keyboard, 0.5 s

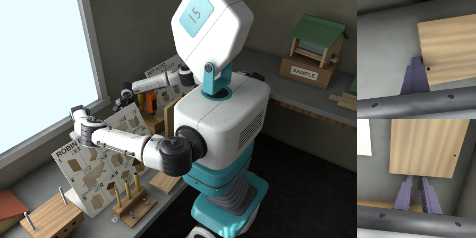R -283 966 1192, -12 98 13, -75 -18 64, 20. L -433 967 1016, -1 99 15, 65 -10 75, 0. Base. Camera 985, -1 61 79, 100 1 0

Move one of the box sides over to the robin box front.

R> a11 s10 L> d9 w13
